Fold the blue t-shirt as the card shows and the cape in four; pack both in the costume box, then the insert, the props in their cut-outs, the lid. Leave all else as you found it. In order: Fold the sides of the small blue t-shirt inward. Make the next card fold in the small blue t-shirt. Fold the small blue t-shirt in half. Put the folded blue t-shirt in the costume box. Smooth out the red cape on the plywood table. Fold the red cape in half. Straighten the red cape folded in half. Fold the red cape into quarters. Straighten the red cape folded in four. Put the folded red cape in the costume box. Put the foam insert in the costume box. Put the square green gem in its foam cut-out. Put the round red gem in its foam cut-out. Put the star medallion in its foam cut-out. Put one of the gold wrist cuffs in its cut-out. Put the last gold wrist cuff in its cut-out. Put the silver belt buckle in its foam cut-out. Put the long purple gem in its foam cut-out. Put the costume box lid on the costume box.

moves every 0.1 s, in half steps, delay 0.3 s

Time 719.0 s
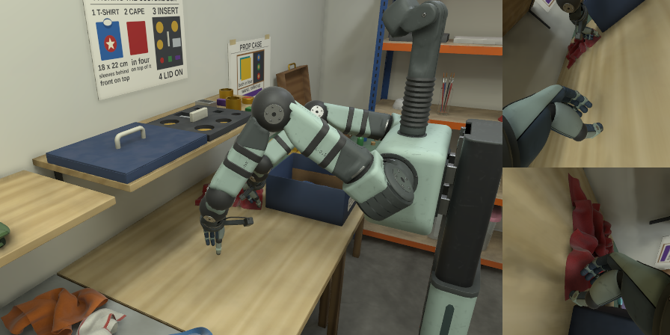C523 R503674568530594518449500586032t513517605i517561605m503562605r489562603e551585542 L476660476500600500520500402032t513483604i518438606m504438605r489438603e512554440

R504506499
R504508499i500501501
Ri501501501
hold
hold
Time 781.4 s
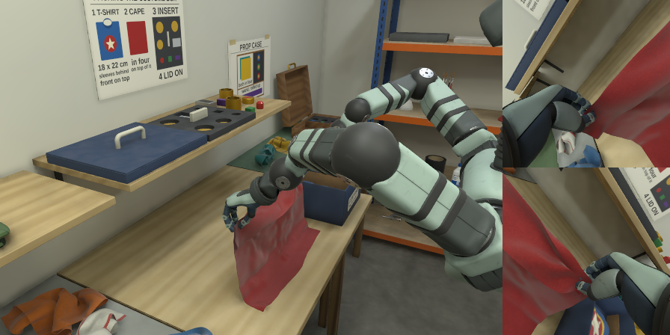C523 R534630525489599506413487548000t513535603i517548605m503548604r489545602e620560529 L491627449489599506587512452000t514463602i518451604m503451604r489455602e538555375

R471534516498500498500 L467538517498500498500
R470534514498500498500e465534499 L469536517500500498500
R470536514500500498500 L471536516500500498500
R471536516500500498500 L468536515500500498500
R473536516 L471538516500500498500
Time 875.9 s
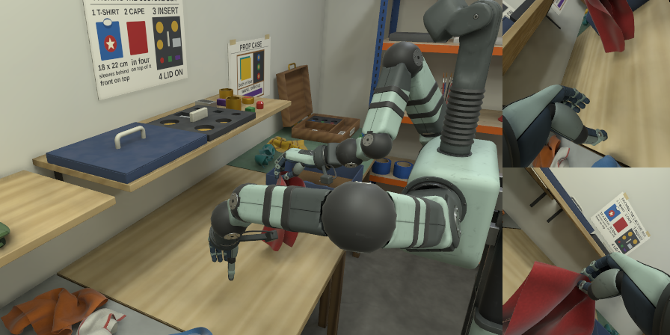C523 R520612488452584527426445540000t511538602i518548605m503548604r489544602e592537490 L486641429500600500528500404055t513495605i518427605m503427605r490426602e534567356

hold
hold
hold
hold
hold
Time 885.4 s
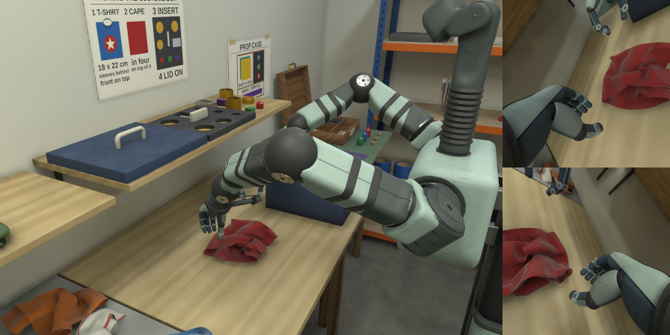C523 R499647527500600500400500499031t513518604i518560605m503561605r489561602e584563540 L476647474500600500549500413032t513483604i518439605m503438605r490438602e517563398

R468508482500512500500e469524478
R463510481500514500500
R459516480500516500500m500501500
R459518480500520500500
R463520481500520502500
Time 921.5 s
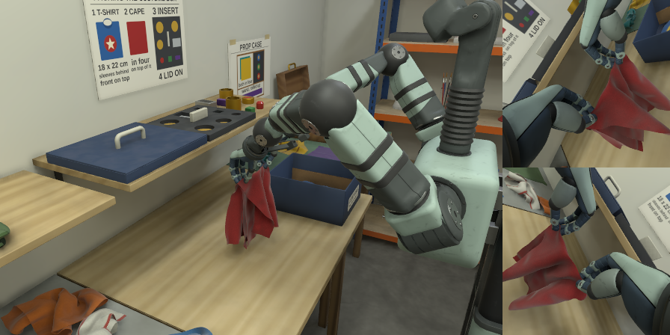C523 R509615515490599501401490506000t514537603i518548606m504547605r489542602e601542533 L495615489494599509558511419000t513465603i517452605m504453605r490457603e531544401

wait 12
R494498481 L494498483
R481496457 L482496463
R459484420 L462484424
R454472411 L456470413
R511466512e517496513 L510464510e507490515
R575464630e590496594 L573466628e515470615
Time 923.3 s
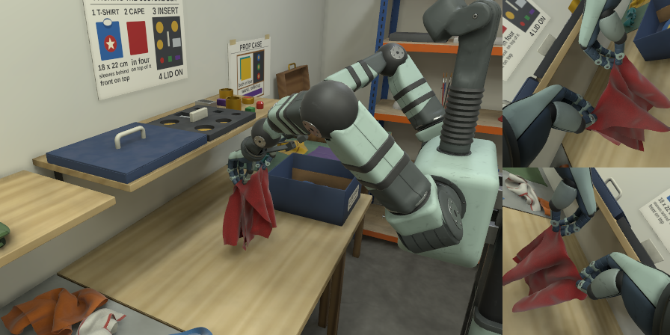C523 R507614511490599501401490506000t514537603i518548605m504547605r489542602e598542529 L494614486494599509558510420000t513465603i517452605m504453605r490457603e531544398

R590478663 L590478663e519474633
R563494612 L566492613e516492587
R501498496 L499498494e497504495
R446498395 L444498393e482512420
R420498349 L418498347
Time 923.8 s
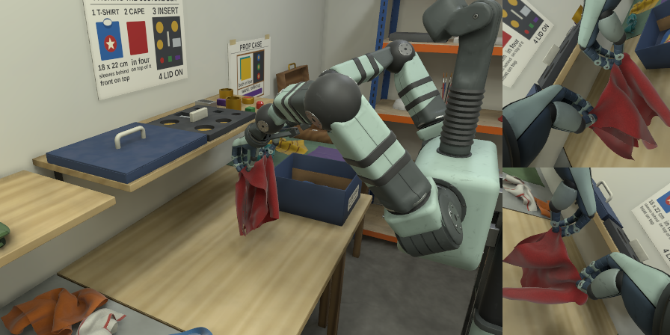C523 R513607521489599500401489506000t514537603i518548605m504547605r489542602e608541536 L499607497494599508558510419000t513465603i517452605m504453605r490457603e535541408

R436498374 L433500373
R509484513 L510484510
R578470643 L579470639
R592476663 L591478659
R561494602 L559492600
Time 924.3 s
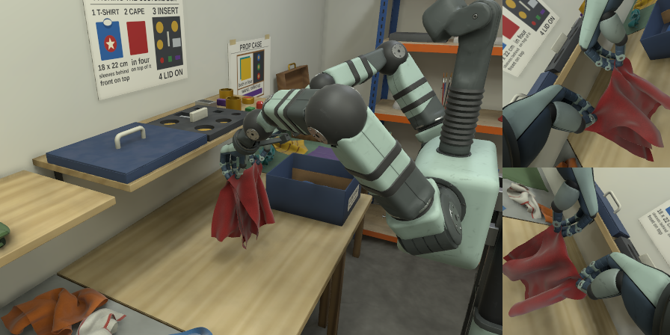C523 R502607500491600502401491505000t514537603i518548605m504547605r489542602e598539525 L488607476495599510559511420000t513465603i517452605m504453605r490457603e534542394

R518498529 L516498527
R498496492 L494498491
R496496491 L493498487
hold
hold
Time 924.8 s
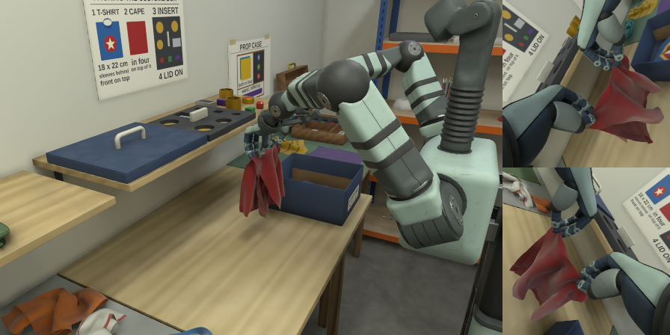C523 R518604530489599500401489506000t514537603i518548605m504547604r489542602e613540539 L505603506494600507558510419000t513465603i517452605m504453605r490457603e538539413

hold
hold
hold
R498498492
R498498492
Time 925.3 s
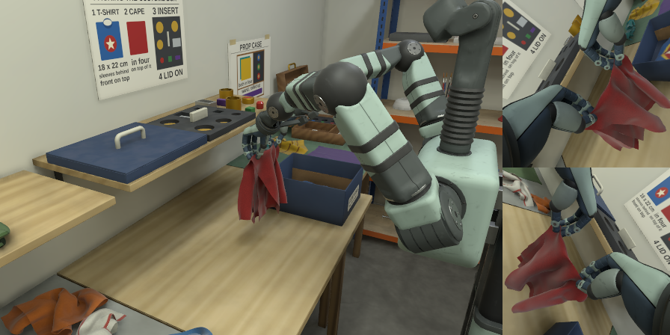C523 R517603529490599500401490506000t514537603i518548605m504547604r489542602e614540539 L504603505494599508558510419000t513465603i517452605m504453605r490457603e538539414

R501498494
hold
hold
hold
hold
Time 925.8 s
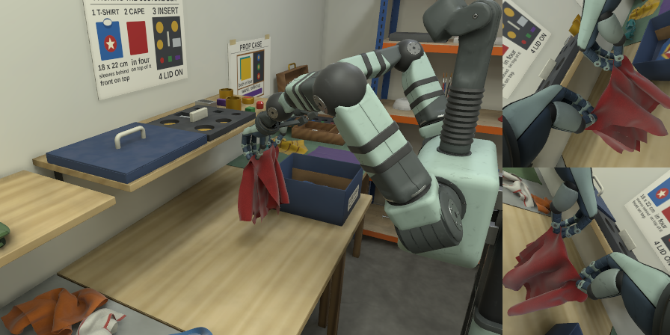C523 R517603528490599501401490506000t514537603i518548605m504547604r489542602e613540538 L503603504494599509558510420000t513465603i517452605m504453605r490457603e538539414

hold
hold
hold
hold
hold
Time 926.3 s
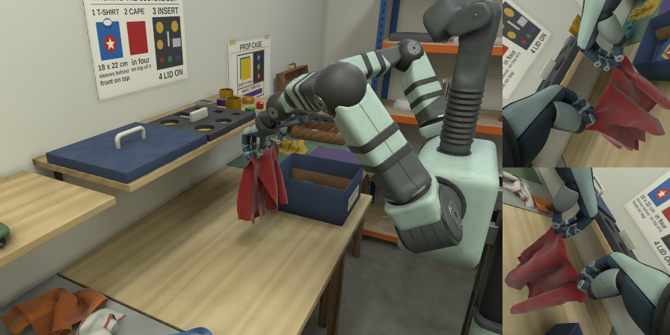C523 R517603528490599501401490506000t514537603i518548605m504547604r489542602e613540538 L503603504494599509558511419000t513465603i517452605m504453605r490457603e538539414

hold
hold
hold
hold
hold
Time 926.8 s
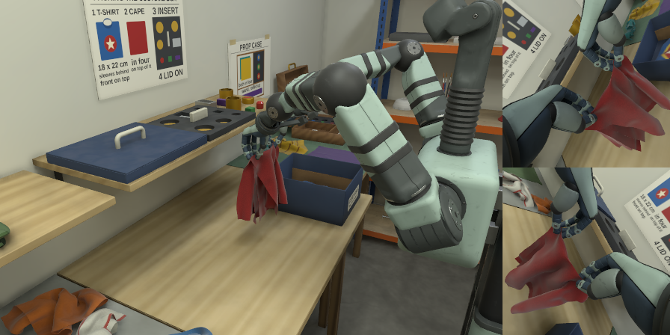C523 R517603528490599501401490506000t514537603i518548605m504547604r489542602e613540538 L503603504494599509558511419000t513465603i517452605m504453605r490457603e538539414

hold
hold
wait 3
R502496498501502504500 L502496498502498502500
R504494497501502506500 L504492497505498505500
R506488499500502512500 L505488495508498509500
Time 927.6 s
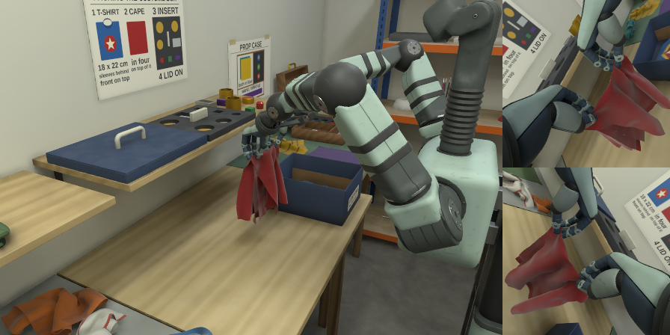C523 R517603528490599501401490506000t514537603i518548605m504547604r489542602e613540538 L503603504494599509558510419000t513465603i517452605m504453605r490457603e538539414

R506484499501502516500 L505482495512498510500e496500482
R508478498502504522500 L507476494519496513500
R509474496503506526500e526506517 L507476493522494516500
R509472496504506528500 L507474493522494518500
R510474498502506530500 L507472494524494520500
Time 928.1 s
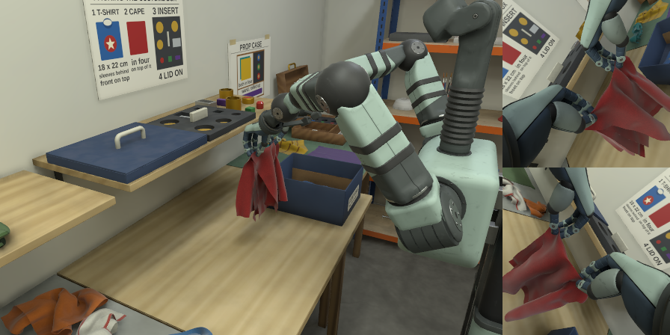C523 R517600528477597502403477509000t514537603i518548605m504547604r489542602e618540540 L504600504486597518559523423000t513465603i517452605m504453605r490457603e539538409

R508474498502506530500 L507474494524496520500
R508476498504506530500 L507474493522496520500
R507476496506506529500 L507474493522494520500
R507476494506504529500 L507476493522494520500
R507476496506504529500 L507476494522494520500
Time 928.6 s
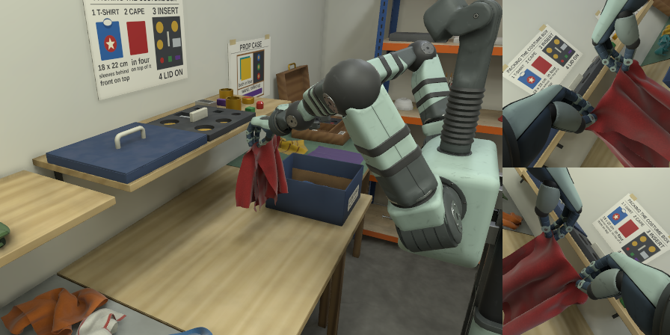C523 R518593528451587507414451513000t514537603i518548605m504547604r489542602e626541544 L505592503468587537556549433000t513465603i517452605m504453605r490457603e541536404

R508476498506506529500 L505478495520494520500
R507478496504506530500 L505478495520494520500
R505480497504506528500 L505478495520494518500
R504484497505504524500 L505482495517496515500
R504486497504504520500 L503486495515496513500
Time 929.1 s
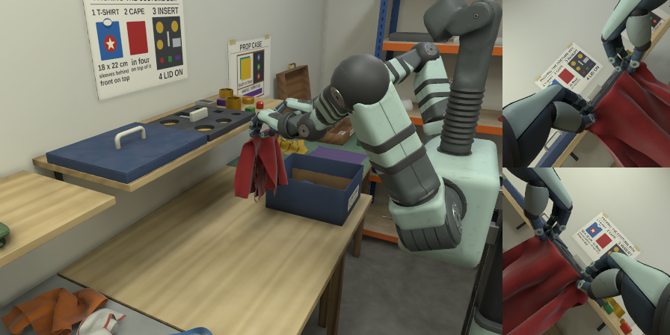C523 R519586527430570514432428514000t514537603i518548605m504546604r489542602e628543546 L506586503450570551548572449000t513465603i517452605m504453605r490457603e544534405

R504490497503502514500 L504492497510498510500
R503494495502500508500 L504494497506498507500
hold
L502498498502500500500
hold
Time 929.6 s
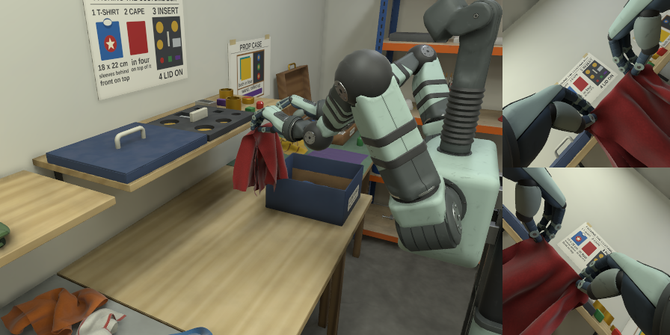C523 R519582527420557518444418513000t514537603i518548605m504546604r489542602e627545548 L506582502442558557541582459000t513465603i517452605m504453605r490457603e546533410

R502498498
hold
L504498497
hold
R504498499
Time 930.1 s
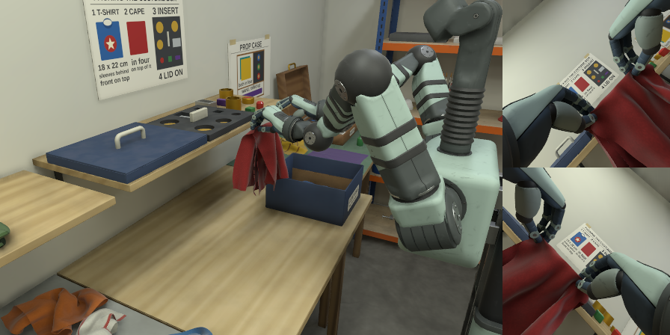C523 R519582527420557518444418513000t514537603i518548605m504546604r489542602e627545548 L506582502442557558541582460000t513465603i517452605m504453605r490457603e546533410

R504498501
hold
hold
hold
hold
L501500496
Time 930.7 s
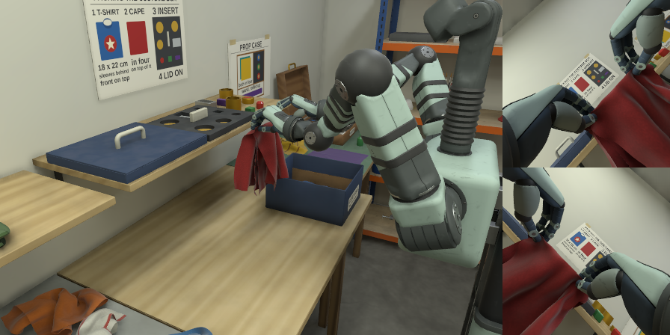C523 R520582528420557518444418513000t514537603i518548605m504546604r489542602e628545549 L506582502442557558541582460000t513465603i517452605m504453605r490457603e546533410

R503500495502500498500 L501502496498500498500
R503504495501500496500 L501504496495502497500
R503506493499500494500 L503506493495502497500
R502510491498498490500 L502510491495502495500
R502514491498498488500 L504514491492502491500
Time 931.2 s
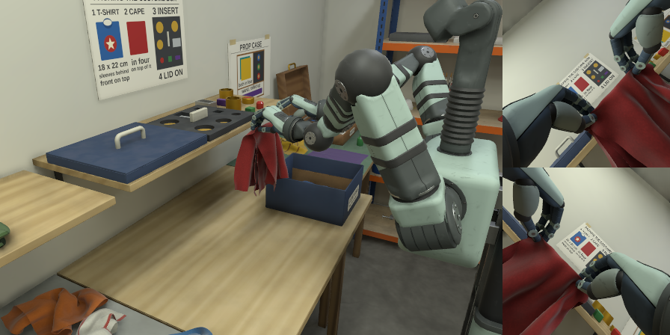C523 R520583527421558518443419513000t514537603i518548605m504546604r489542602e628545548 L506583502442559557541581458000t513465603i517452605m504453605r490457603e546533409

R504516491499498486500e498500500 L506518491490502490500
R506518489499496484500e497506505 L508518488487504488500
R508522488496496480500e497506507 L508522488485506487500
R509526486496496478500e494502501 L509526486485506487500
R511528482497494476500 L511530484483504485500
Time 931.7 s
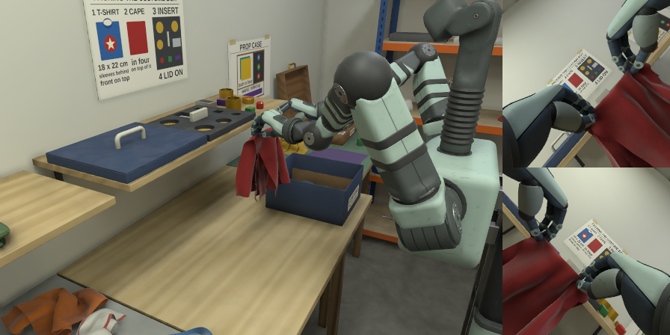C523 R520587525427566515435425513000t514537603i518548605m504546604r489542602e627544547 L507587500448567553546574452000t513465603i517452605m504453605r490457603e545534405

R512532479497494474500 L513532481480506482500
R514534479496494472500 L514534481480506480500
R516536476496494470500 L516536478478506480500e484510483
R518538476496494468500 L518538478478506480500
R520540476496494470500 L520540476478506480500
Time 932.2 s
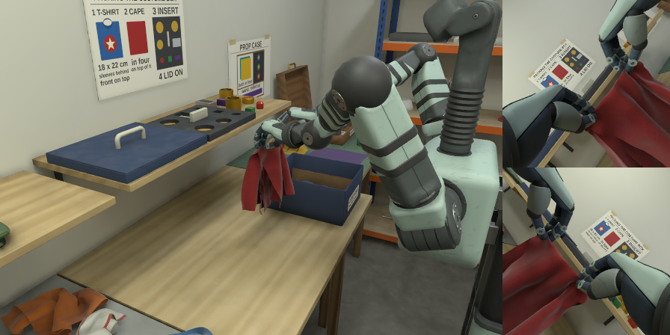C523 R523594522441580510421440512000t514537603i518548605m504546604r489542602e627543546 L509594497460580545552560439000t513465603i517452605m504453605r490457603e543535400

R525542471497494474500 L525542472478506484500
R532542467499496476500 L532542469481504486500
R538542464499496476500 L538542466481504486500
R539542461497496476500 L540542463481504486500
R536542466497496476500 L536542466481502486500
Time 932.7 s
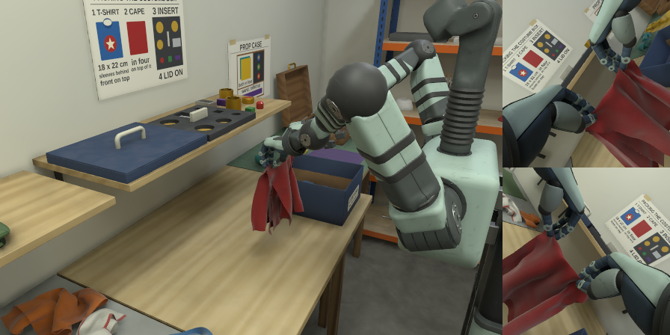C523 R528606515464593504407464509000t514537603i518548605m504546604r489542602e623540542 L515606490478593528557536426000t513465603i517452605m504453605r490457603e541537397

R529542474500498478500 L529542474481502486500
R515542485498498480500 L518540486483504487500
R501540494498498482500 L503540495488504490500
R478538511500498490500 L478540511493502493500
R460538522499498496500 L458538523495500497500
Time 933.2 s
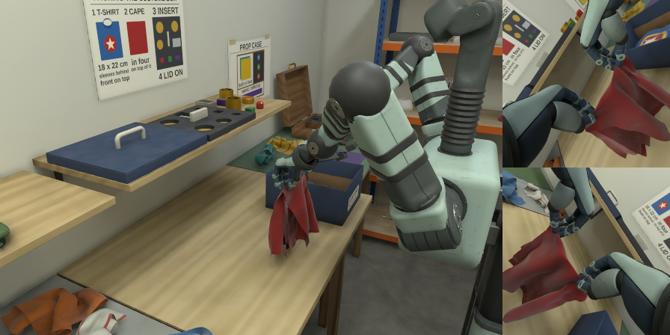C523 R539619505487599502401487506000t514537603i518548605m504547604r489542602e617537536 L525619481493599510558512420000t513465603i517452605m504453605r490457603e541537398

R451540528500500498500 L450538526
R451542528500500498500 L450540526498500500500
R452544526500500498500 L452544524
R454546526 L452546524498500500500
R453548528 L452548526
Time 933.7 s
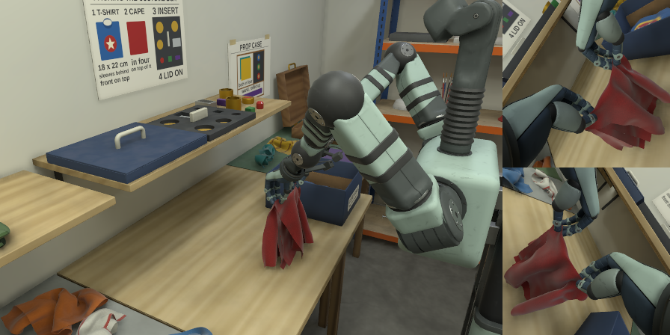C523 R531629509495600501400495505000t514537603i518548605m504547604r489542602e607542538 L518629485497600504558505418000t513465603i517452605m504453605r490457603e534542405

R453548528500500498500 L452550526500498498500
R453550528 L452550526500500498500
R452548526 L452550524498500500500
R454546526502500500500 L452546524e474552532
R456546525 L454544524500500500500
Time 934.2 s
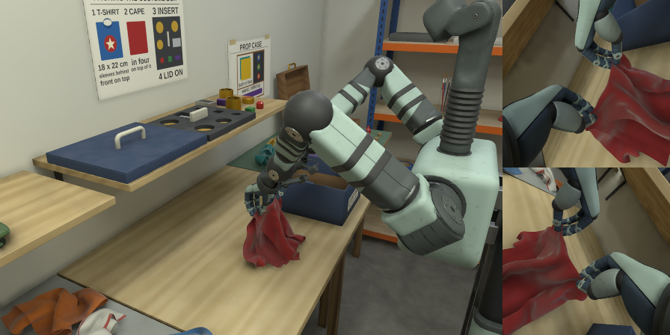C523 R518643517498600500400498506000t514537603i518548605m504547604r489542602e594552540 L504643492498600502558503418000t513465603i517452605m504453605r490457603e525552415

R456544525500500500500 L455544521500500498500
R456544525 L456544523
R458542525500500500500 L456542523
R458538525500500498500 L458538523
R462532522 L461532520498500500500
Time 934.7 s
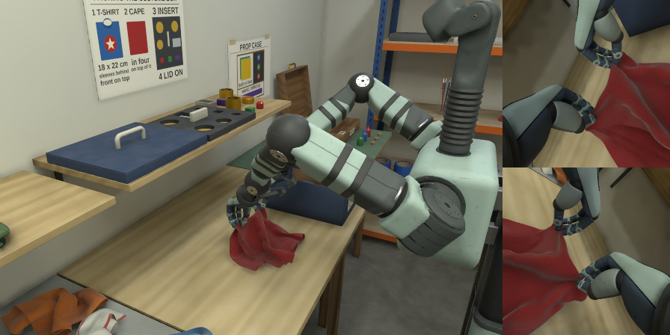C523 R503657525499600501400499505000t514537603i518548605m504547604r489542602e581567540 L490657500500600501557501418000t513465603i517452605m504453605r490457603e518567425

R466528521 L465528517
R471524518 L470522514
R475518515 L474518513
R478514515 L476514511
R482512512 L481514508
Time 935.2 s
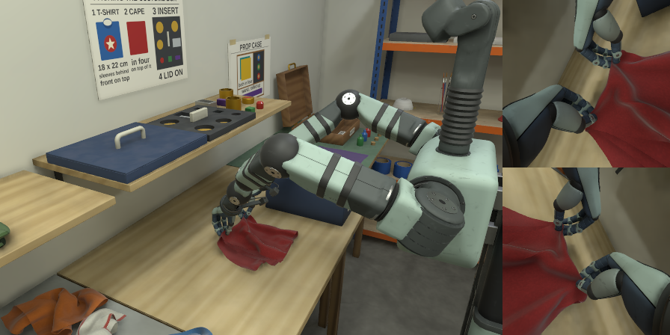C523 R493667530501600500400501505000t514537603i518548605m504547604r489542602e575576537 L480667506500600499557499418000t513465603i517452605m504453605r490457603e516577432

R486510509 L485510507
R487508509 L487506507
R491506506 L489506504
R493504506 L493504504
R496502503 L496502501
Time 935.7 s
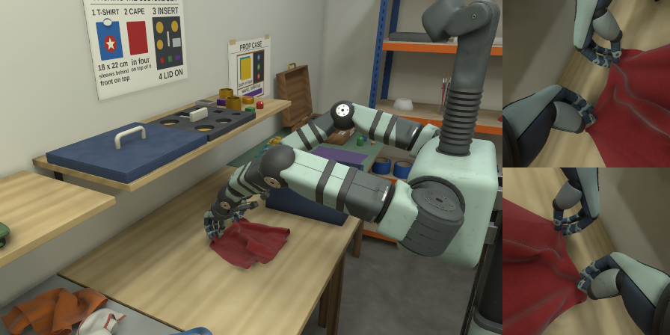C523 R487671534500600500400500505000t514537603i518548605m504547604r489542602e571584535 L473671509500600500557500418000t513465603i517452605m504453605r490457603e516584436

R500500502 L498500498
L500498498
hold
R502498500
hold
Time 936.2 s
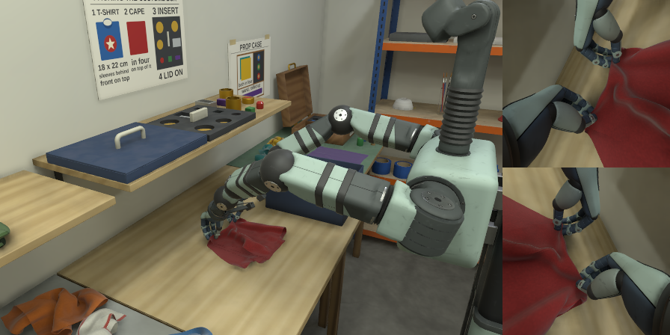C523 R485672535500600500400500505000t514537603i518548605m504547604r489542602e570586534 L471673510500600500557500418000t513465603i517452605m504453605r490457603e517586438

Lt501488495
Rt500505498i499494498m500500499r500503500 Lt501493497i500506497m500501499r500497500
Rt499495500i499501499m500504500r500507500 Lt500503500i500499499m499496500r500491500
Rt499488502i500506500m500507501r500511500 Lt499510501i500494500m499493500r500493499
Rt499487502i500507500m500507501r501507499 Lt499512502i500493501m500493501r500491500
Rr500506500 Lr500494500
Rt500496500i500502500m500502500 Lt500504501m500498500
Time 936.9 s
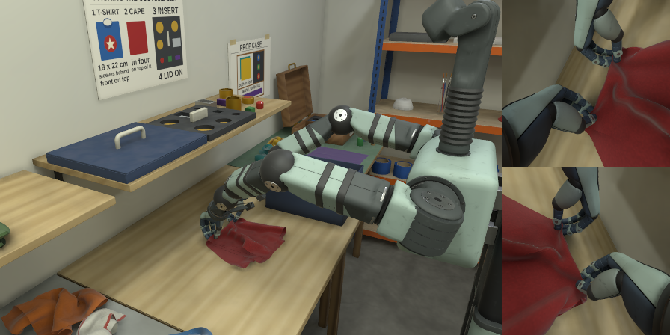C523 R485672535500600501400500506005t513533603i517549605m504550604r489549602e570586534 L471673510500600500558500418005t513468603i517451605m503449605r490451602e517586438

Rt500499500
Rr500501500
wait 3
R502498498 Li500501500
L504496499
R502496498
L502496502502498500500
R504494499t500498500i500502500m500502500r500503500 L502494502t500501500i500498500m500499501r500499500
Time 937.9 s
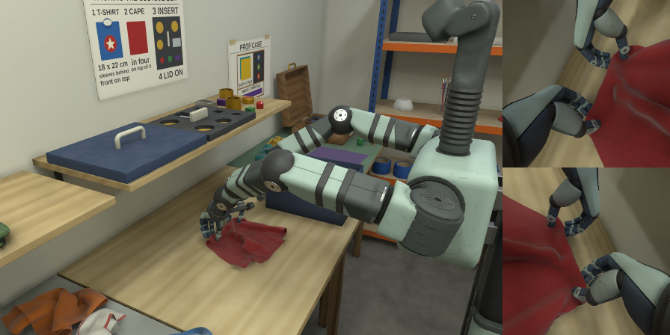C523 R485672535500600500400500505019t513524604i518555605m504555605r489555602e570586534 L471672510500600500557500418019t513477605i517445606m503445605r490445602e517586438

R506490499t500495500i500505500m500505500r500505500 L504488499500502500500t500504500i500495500m500496501r500495500
R506482501 L505482497m500496500
R511472502r500503500 L507474496500504500500
R515462503500502500500 L510466498500506500500
R517458505 L512466498500508502500m500499500
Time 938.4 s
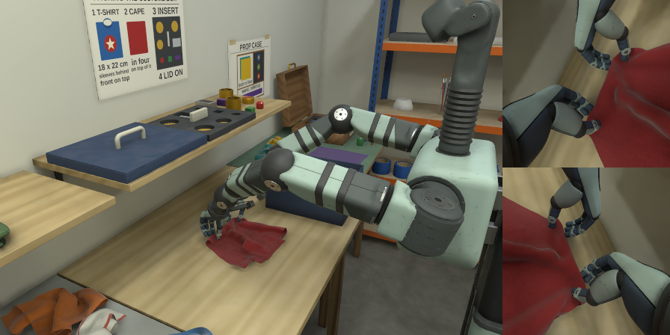C523 R485671535500600500400500505024t513521604i518558605m504558605r489558602e570585534 L471671511500600500557500418023t512479605i517443606m503443606r490442602e517585437

R522454506500504500500 L515472495500510500500
R529452512500508500500 L522480496500516500500
R538448517500510500500 L530484496500522500500
R548444523500512500500 L542486498500524500500
R555440528500512500500e548454527 L553486499500524500500
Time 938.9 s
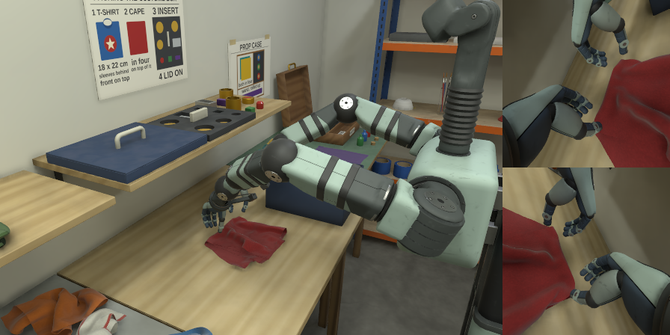C523 R489660537500600500400500508028t513519604i518560605m503560605r489560602e576574537 L474663510500600500551500414027t512480605i517441606m503440605r490440602e517578434

R561442530500512500500e555458530 L559488500500524500500
R563444530500512500500 L560490504500524500500
R559450529500512500500 L560494506500524500500
R556456525500512498500 L558496507500526500500e500498500
R551464522500512498500 L553498510500524498500
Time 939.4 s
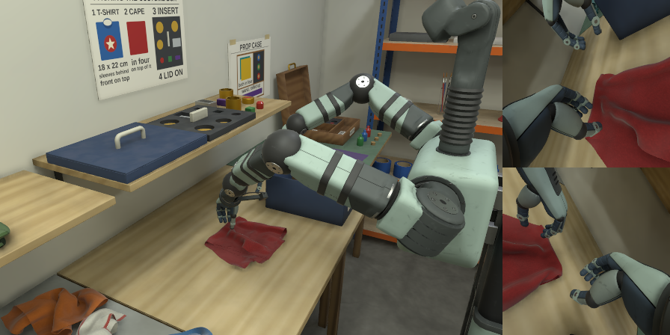C523 R501647543500600500402499518028t513519604i518560605m503560605r489560602e587563543 L485660510499600500532500405027t512480605i517441606m503440605r490440602e517573431

R546468517500512500500 L549502510500522498500
R544472516500514500500 L552506516500524500500
R542474516500514500500 L553508520500524500500
R540476516502514500500 L551512522500522500500
R540478514502514498500 L549514523500522500500
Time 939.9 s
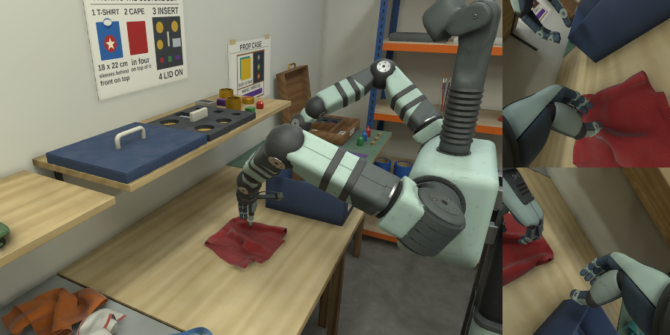C523 R517635550499600500405499530028t513519604i518560605m504560605r489560602e604552548 L501660513500600500508500400027t512480605i517441606m503440605r490440602e519571433

R535482509500512498500 L545514521500520500500
R530486506500510500500 L541514520502516500500
R524490507500510500500 L535514520502514500500
R519492504500508500500 L530512516500512500500
R517494503500506500500 L523510514500510500500
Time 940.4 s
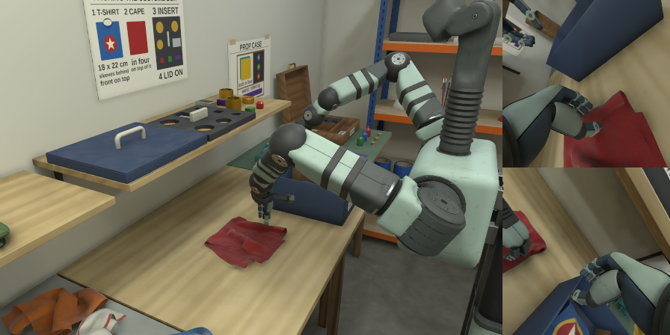C523 R527630554500600500409500542028t513519604i518560605m504560605r489560602e613549548 L514664520500600500487500401027t512480605i517441606m503440605r490440602e521573439

R515496501500504500500 L520508510500508500500
R508496500 L513504505500506500500
R504496497502502500500 L507502503
hold
R501498496 L502500498
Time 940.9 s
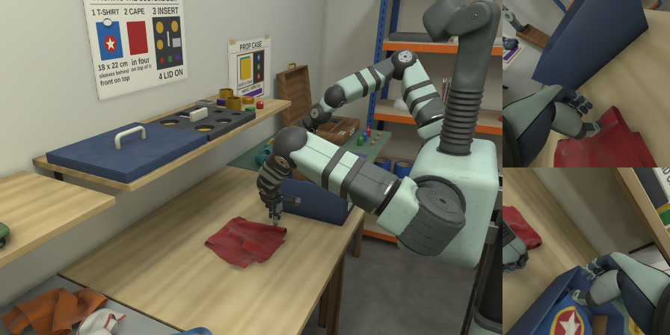C523 R532628556499600500412500547028t513519604i518560605m504560605r489560602e616548548 L521667524500600500478500402027t512480605i517441606m503440605r490440602e523576444

L502498498
hold
hold
L502504498
L502512498500502500500
L501518496
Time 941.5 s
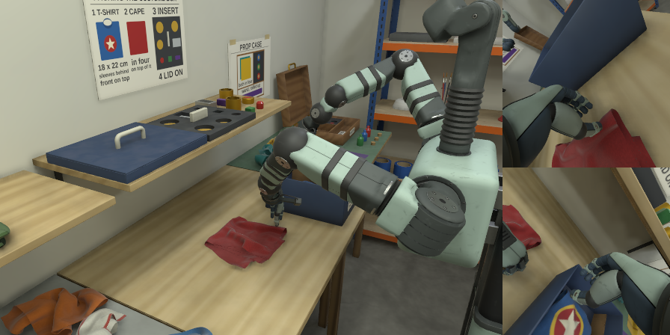C523 R532628556500600500412499548028t513519604i518560605m503560605r489560602e616547548 L522667525500600500477500403027t512480605i517441606m503440605r490440602e523576444

L501522496
L501520496
L502514498
L502506498
L502502498
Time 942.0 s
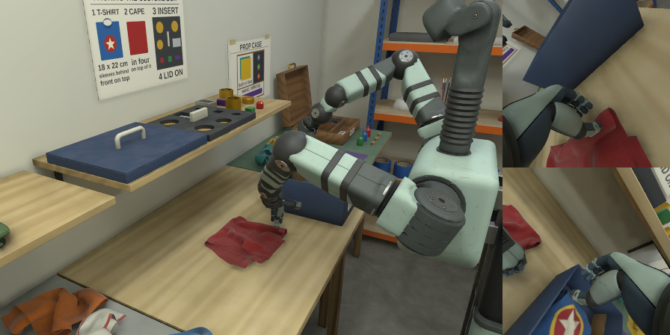C523 R532628556500600500412499548028t513519604i518560605m504560605r489560602e616547548 L522672524500600500476500403027t512480605i517441606m503440605r490440602e523580446

hold
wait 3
L499498496
hold
hold
hold
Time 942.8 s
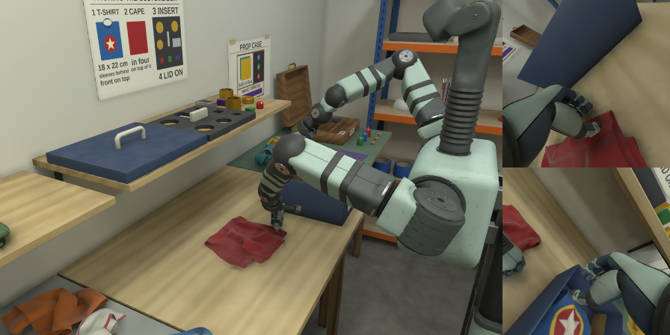C523 R532628556500600500412499548028t513519604i518560605m503560605r489560602e616547548 L522673525500600500476500403027t512480605i517441606m503440605r490440602e523581446

L502500498
L501502496
L501504496
L502506498
L500506498
L500504498
L502504498
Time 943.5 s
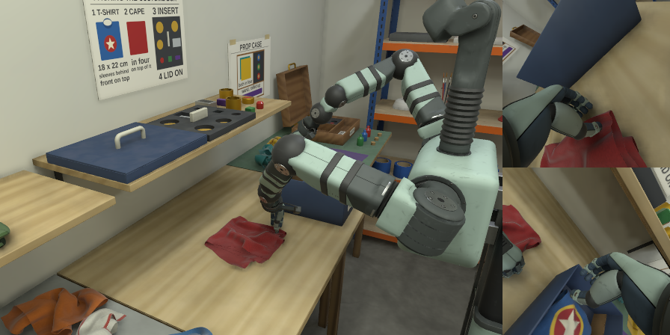C523 R532628556500600500412499548028t513519604i518560605m504560605r489560602e616547548 L522674524500600500476500403027t512480605i517441606m503440605r490440602e523581446

L502506498
hold
hold
hold
hold
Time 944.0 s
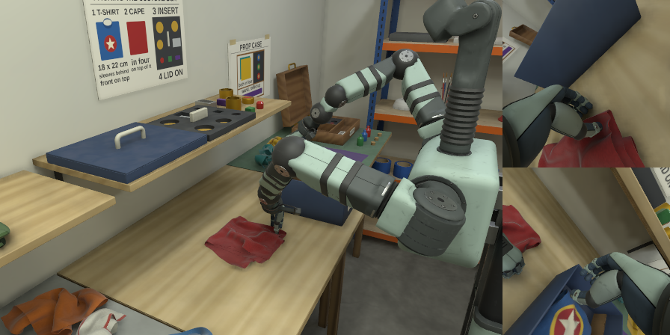C523 R532628556500600500412499548028t513519604i518560605m504560605r489560602e616547548 L522675524500600500476500403028t513481605i517441606m503440605r490440602e523582446

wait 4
Lt500498500i500503500r500503500
L501504496500500500500t500493499i500505499m500502500r500506500
Lt501489497i500507498m500503499r500507500
Lt501483496i500509498m500505499
Lt501485496i500508498m500505499r500503500
L502502498t500505502i500496501m500501501r500497500
